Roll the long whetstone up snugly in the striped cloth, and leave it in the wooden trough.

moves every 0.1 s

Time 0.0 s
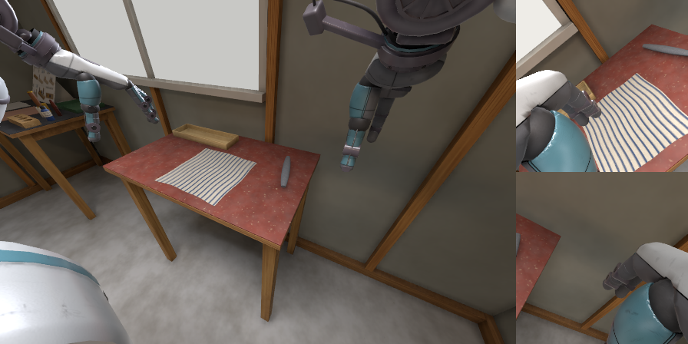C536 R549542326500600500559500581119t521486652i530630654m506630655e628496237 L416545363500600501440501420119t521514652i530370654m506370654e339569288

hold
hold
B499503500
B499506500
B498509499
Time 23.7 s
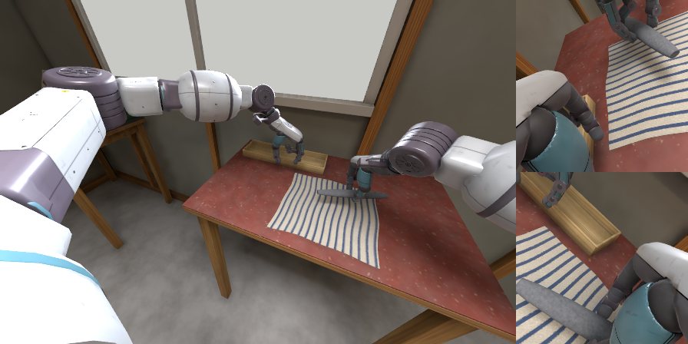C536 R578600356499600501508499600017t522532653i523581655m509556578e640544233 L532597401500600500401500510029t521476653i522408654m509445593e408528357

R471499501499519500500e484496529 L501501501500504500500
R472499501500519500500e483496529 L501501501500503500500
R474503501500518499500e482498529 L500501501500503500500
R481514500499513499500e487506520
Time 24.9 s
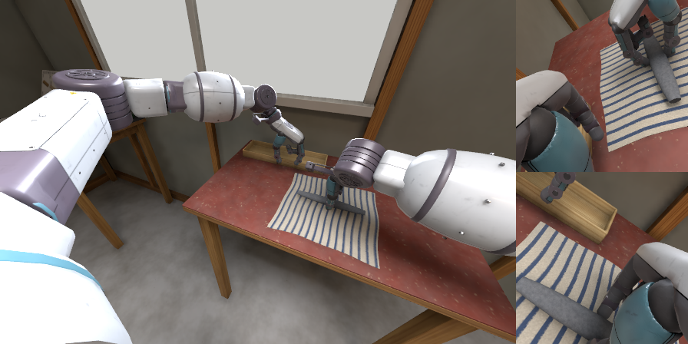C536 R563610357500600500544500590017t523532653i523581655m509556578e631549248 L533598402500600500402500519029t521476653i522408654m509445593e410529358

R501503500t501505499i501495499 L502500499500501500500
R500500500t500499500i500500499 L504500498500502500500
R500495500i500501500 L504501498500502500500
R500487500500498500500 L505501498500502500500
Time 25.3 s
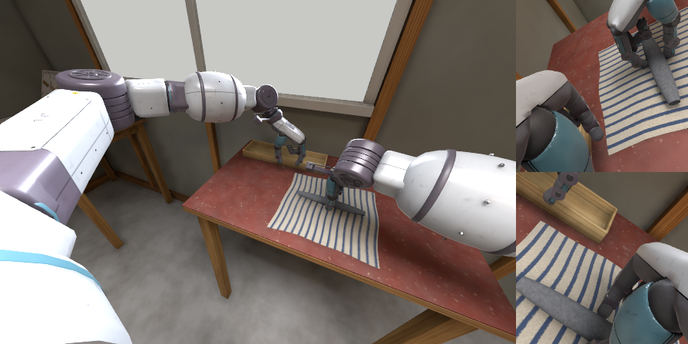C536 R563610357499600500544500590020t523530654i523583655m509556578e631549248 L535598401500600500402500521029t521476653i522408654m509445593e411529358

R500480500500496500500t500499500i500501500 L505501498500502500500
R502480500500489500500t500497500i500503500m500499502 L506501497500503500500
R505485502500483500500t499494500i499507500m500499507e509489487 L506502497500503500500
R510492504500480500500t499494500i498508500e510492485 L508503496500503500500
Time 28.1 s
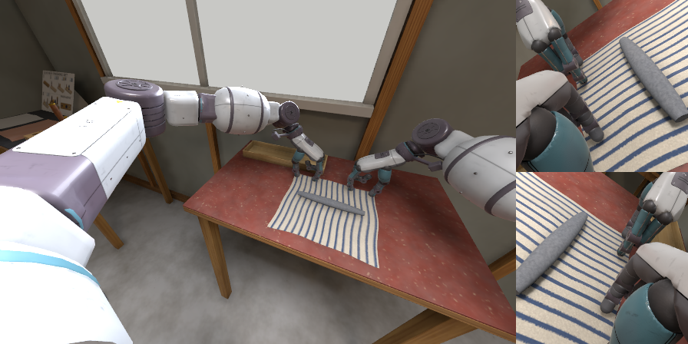C536 R597611371500600500410500544030t522524653i522592655m509555593e626560253 L552610393501600500408501540029t521477653i522408655m509445593e429536363

R499503502t499502500i500497500 L501506499500500500500t500499500i500502500
R498502502501500502500t500505500i501494500e501500500 L503503499499500499500t500495500i500506500
R497502503e501500499 L503502498i501506500
R498502502t500505500i501494500 L504502498i501506500
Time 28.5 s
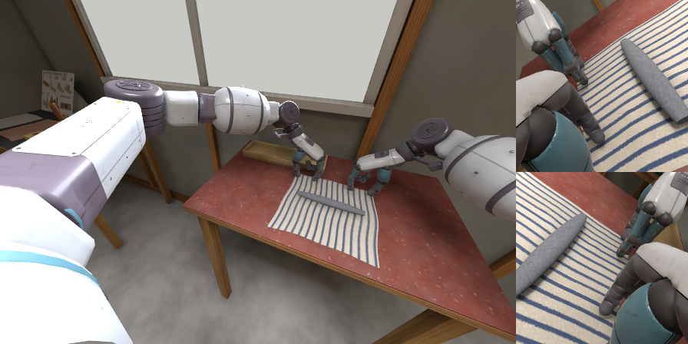C536 R596611372499600501410498544025t522526653i522588655m509555593e627559253 L552610393502600499408502540025t521475653i522413655m509445593e429536363

R496502502501500502500t500505500i501494500 L504502498500500499500t501496500i501506500
R496502502t500505500 L504502498t501496500i501506500
R496502502t500505500i500495500 L503502498499500499500t500496500i500506500
R496503502500501501500t500505500i500495500 L503502498499500499500t500496500i500505500
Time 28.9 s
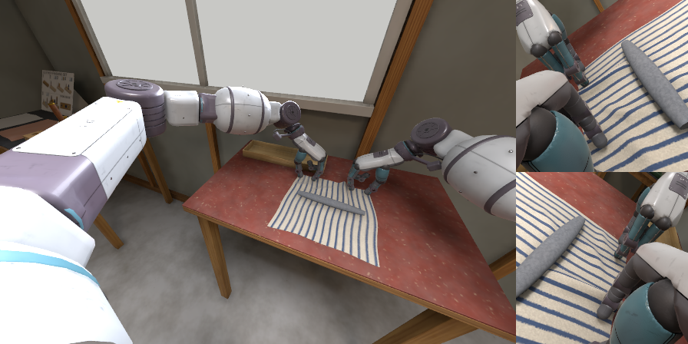C536 R594611372497600501410497543018t521530654i523581655m509555593e626559253 L554610392503600499408503540018t521472653i523420655m509445593e429536363

R496502501t500506500i500495500 L503502498499500499500t500495500i500505500
R496502501501500501500t500506500i501494500 L504502498i501506500
R496502502501500502500t500506500i501495500 L504502498499500499500t501495500i501506500
R497502502t500506500i501494500 L504502498499500498500t501494500i501506500
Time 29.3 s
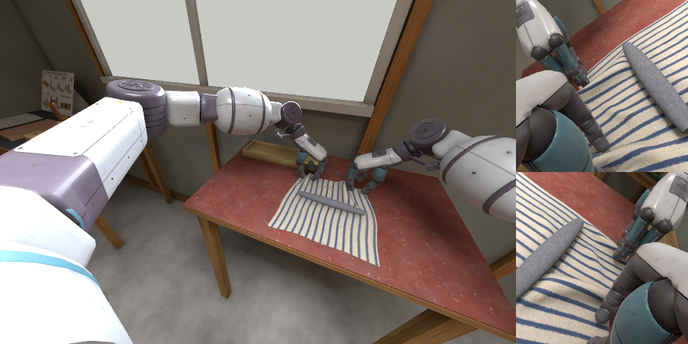C536 R593611373497600502410496544010t521535654i524575655m509555593e626560253 L555610391503600499408504540012t521468653i524426655m509445593e430536363

R496503502t500506500i500495500 L503502498t500494500i500506500
R496503501501500501500t500506500i500495500 L503502498t500494500i500506500
R496502501t500506499i500494500 L504502497499500499500t500494500i501506500
R497502501t500507500i501494500 L504502497t500494500i501506499
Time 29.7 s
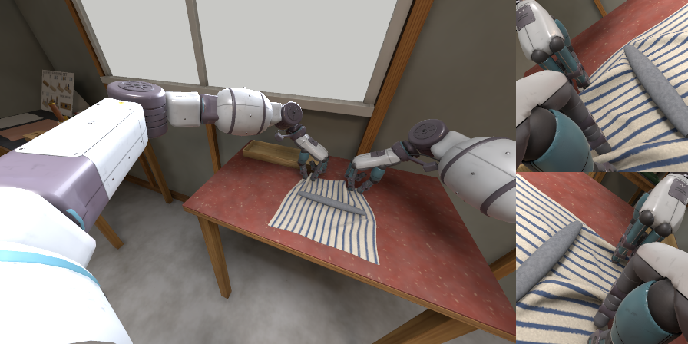C536 R592611373495600503410494544000t521543654i524569656m509555593e626561253 L556610390505600498408506540002t521462654i525433656m509445593e430536363

R498502501500501501500t500506500i501494499 Lt500494500i501506499
R499502501t500505500i501494499 Lt500493499
Rt500506500 Lt500492499
Rt500507499 Lt500492499
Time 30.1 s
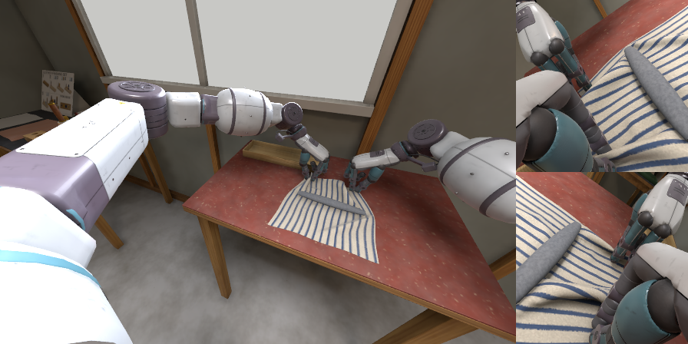C536 R591611373494600503411493544000t521547654i525564655m509555593e626561253 L557610390505600498409506540000t521457654i525437654m509445593e430536363

Rt500508499
Rt501507498i501495499m500500499 Lt501496499i500499500
Rt502513495i502488496m500499496 Lt501490497i501506498m500500498
Rt502518493i503482493 Lt502484495i502513496m500501496
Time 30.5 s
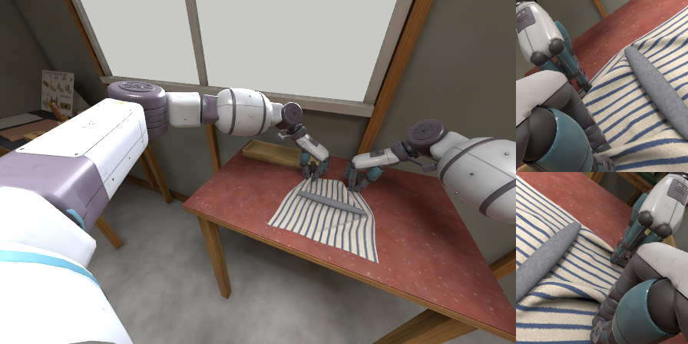C536 R591611373494600503411493544000t521551654i525566655m509555592e626561253 L557610390506600498409506540000t521455654i525435655m509445593e430536363

Ri503482493m500500496 L501502500t502481494i502516494
R499500500498500497500m500500496 L501500499501500503500t502482494m500500496
R498497500497500494500i502484494m500500496 L502498499503500506500t502479494i503516494m500500496
R497493500498500495500t503516494i502484494m500500496 L501494498m500500496
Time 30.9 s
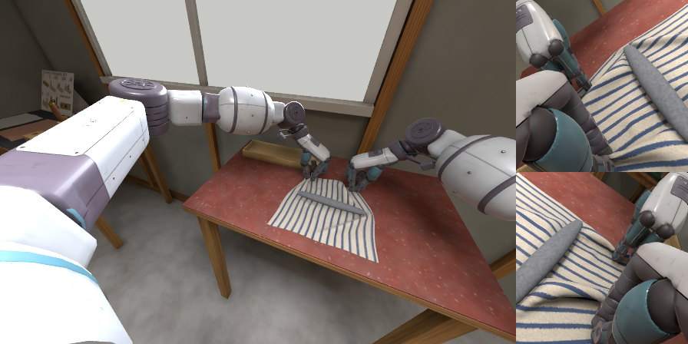C536 R590611373498600501410498544000t520551653i525565655m509554586e625560254 L557609389502600499408502540000t521457654i525438654m509446587e431534363

R498489498m500500496 L499490497m500500496
R497484493i503484494m500500496e506489495 L497484493m500500496
R494480489t503515495m500500496 L496480489m500500496
R492476484t502510496i502489496m500501497 L493476485m500500496e486491497
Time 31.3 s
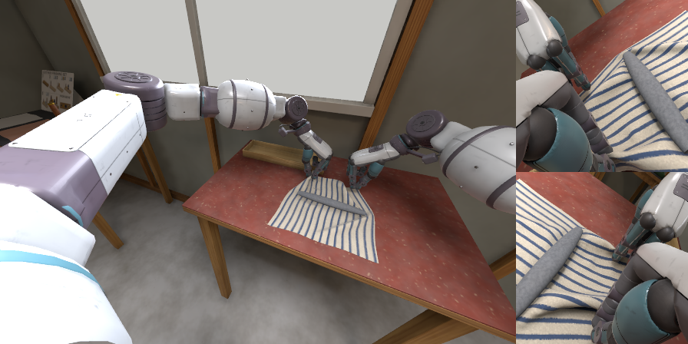C536 R589606371500600500410500544000t520551653i525565655m509554582e627555252 L556605387500600500408500540000t521455654i526437655m509446583e430531362

R491477481t501505498i501495498m500500497 L492476484m500499497
R494484487t501502499i500498500m500501500 L494484488
R498494495m500500503 Lm500498499
Rm500500505 Lm500499499
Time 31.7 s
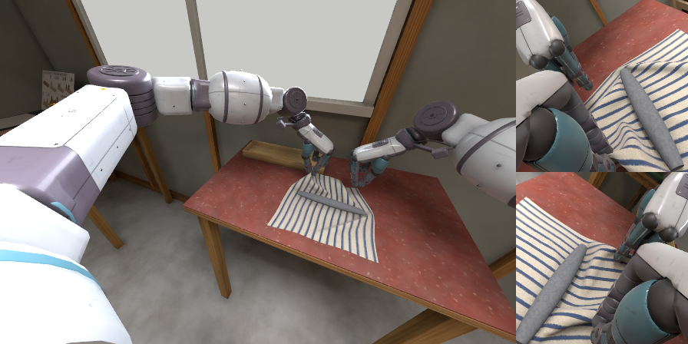C536 R587598366500600501410500544000t521550653i525566655m509555580e631553248 L554597383501600501408500540000t521455654i526437655m509445579e425528362

hold
Rt501503498m500500503
hold
R500499499 L500499499
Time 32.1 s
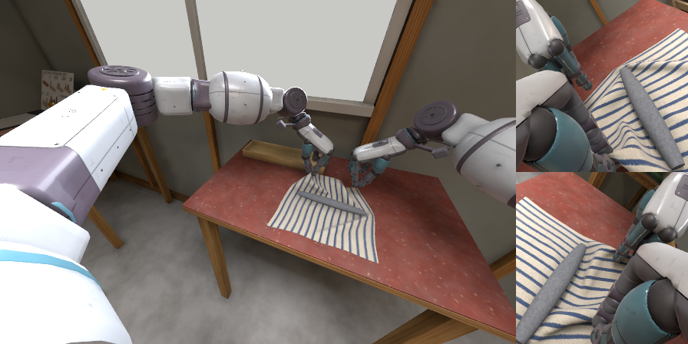C536 R587598366500600500410500544000t521550653i525566655m509555584e630553248 L554597382500600500408500540000t521455654i526437655m509444579e425528361

R500499499
hold
L500500500
hold
hold
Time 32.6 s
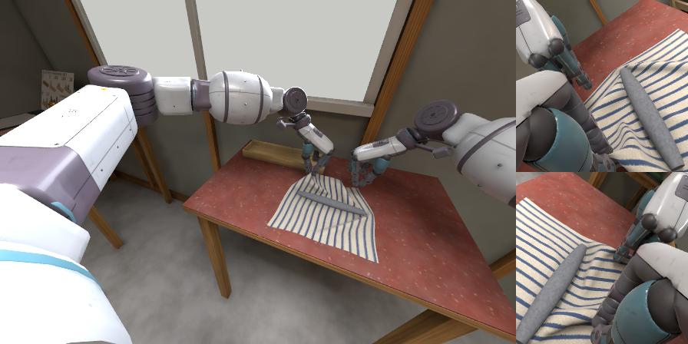C536 R587598365500600500410500544000t521549652i525566655m509555585e631553248 L554597382500600500408500540000t521455654i526437655m509444579e425528361

R502502504500498500500t500501500i500501500m500500501 L504511507
R506504509500497500500t500489501i498512502m500499504 L507522515
R508506512499497500500t500477501i498520501m500500507 L508527517
R508506512499497500500t500474500i497525499m500500507 L506523515
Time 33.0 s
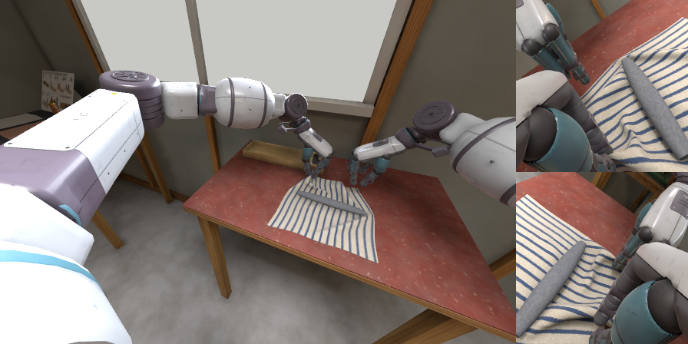C536 R589599368500600500409500542005t521540653i524576657m509554589e628554251 L556604387500600500408500540000t521455654i526437655m509444579e429531362

R506504511500496500500t501483499 L504517508
R507503510501497499500t501492500 L501512504
R504502506500498499500t500498500 L500506501
hold
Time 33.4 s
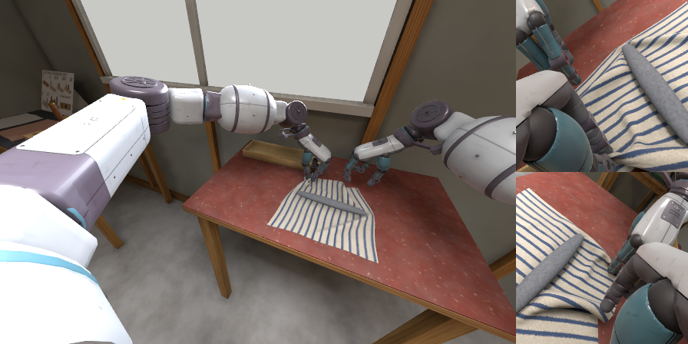C536 R591601372500600500407500538032t521522653i522593655m509554593e625554256 L557609389500600500408500540000t521455654i526437655m509444579e432534363

Rt500501500 L500500501
Ri499499500
R501500500
hold
Ri500499500
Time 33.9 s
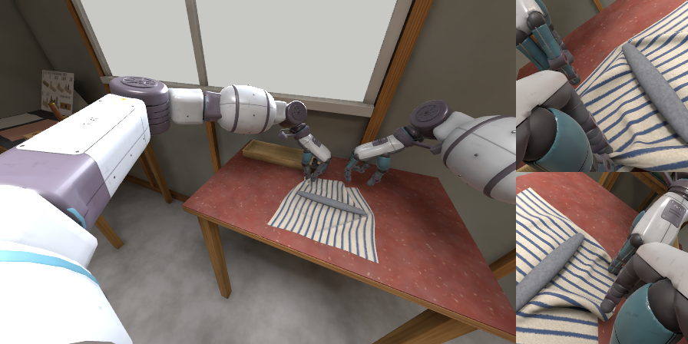C536 R591601372500600500407500537030t521523653i522593655m509554593e624554256 L557609389500600500408500540000t521455654i526437655m509444579e432534363

L500500501
hold
hold
hold
R496503502503501507500e503508494
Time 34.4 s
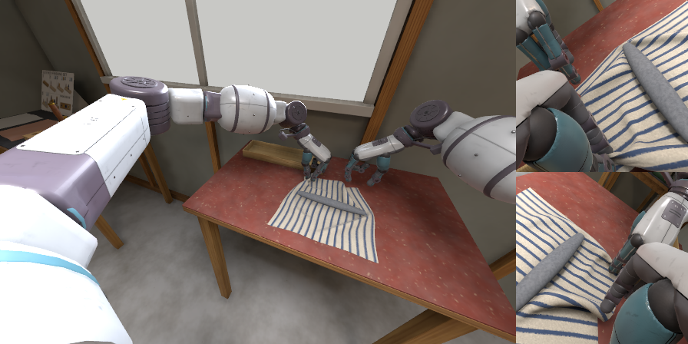C536 R591601372500600500407500537030t521523653i522592655m509554593e624554256 L557609390500600500408500540000t521455654i526437655m509444579e432534363

R492506503505502513500
R492511503507502517500
R494513504508502517500
R497516502507503516500
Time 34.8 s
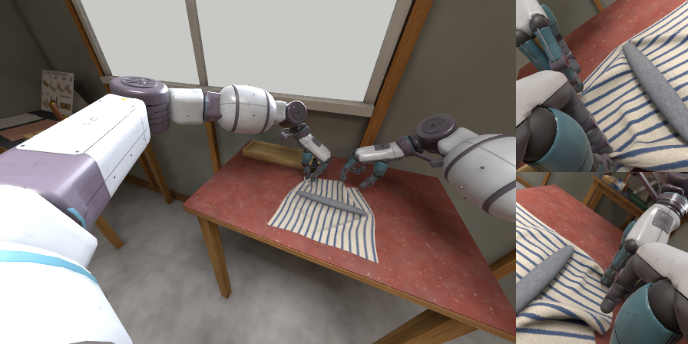C536 R587604374480598509410478539030t521523653i522592655m509554593e625564252 L557609390500600500408500540000t521455654i526437655m509444579e432534363

R498515501505503513500
R500512501503503507500
R501508501
R504504499501501500500
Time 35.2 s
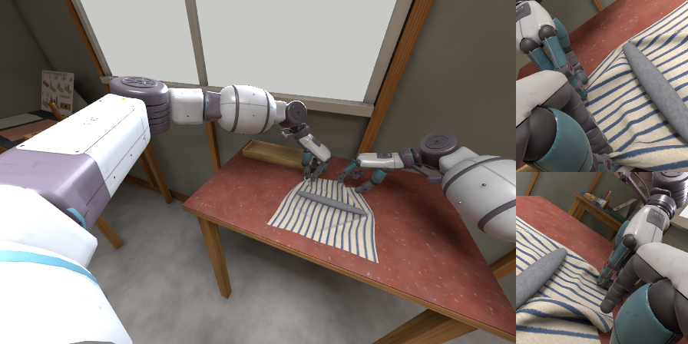C536 R586608375469594514415466541029t521524653i522592655m509554593e625572249 L557609390500600500408500540000t521455654i526437655m509444579e432534363

R509504497e504499495
R514504495499501498500
R517504494497501494500t500496501
R514505494494500489500t500495501
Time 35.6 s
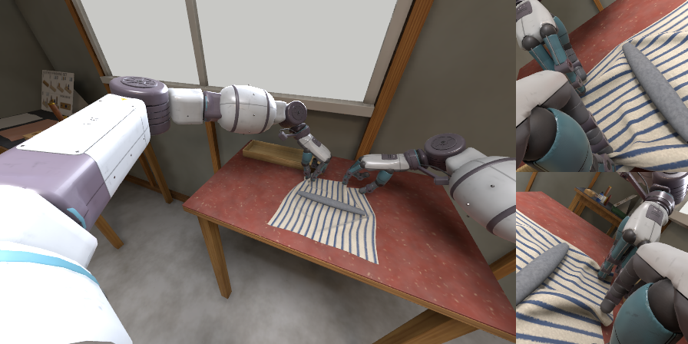C536 R591609373473595514415470542025t521528652i522592655m509554593e627570247 L557609390500600500408500540000t521455654i526437655m509444579e432534363

R511507495492499484500t500494501
R506508497491500481500t500492502
R503508499491500482500t500492501e497473511
R502507499494500488500t500491501e497482509
